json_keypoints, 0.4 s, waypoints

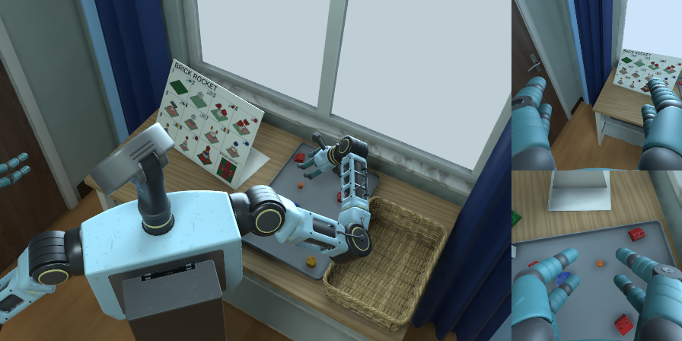R 417 -498 154, 52 36 -77, 56 -83 0, 42, tips 19 -29 131, 19 29 131, -19 30 131, -19 -29 132. L 345 338 513, 87 -40 -27, -43 -90 -6, 112, tips 19 66 131, 19 -66 131, -19 -66 131, -19 66 131. Base. Camera -627 -25 1467, 62 -17 -76, -27 -96 0
{"right": {"points": [354.0, -540.6, 246.4, 399.6, -472.1, 153.8, 434.2, -523.6, 153.5], "thumb": [18.6, -28.9, 131.1], "index": [18.6, 29.4, 131.2], "middle": [-18.6, 29.5, 131.4], "ring": [-18.6, -29.3, 131.5]}, "left": {"points": [239.6, 386.7, 545.2, 316.2, 279.1, 508.9, 373.1, 397.7, 516.8], "thumb": [18.6, 66.1, 131.0], "index": [18.6, -66.1, 131.0], "middle": [-18.6, -66.1, 131.0], "ring": [-18.6, 66.2, 131.0]}, "base": [0.0, 0.0, 0.000]}

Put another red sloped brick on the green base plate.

{"right": {"points": [354.3, -540.6, 246.3, 400.0, -472.3, 153.6, 434.4, -523.5, 153.3]}, "left": {"points": [240.6, 386.6, 545.1, 317.1, 279.0, 508.8, 374.0, 397.6, 516.5]}, "base": [-13.0, -86.0, 0.175]}
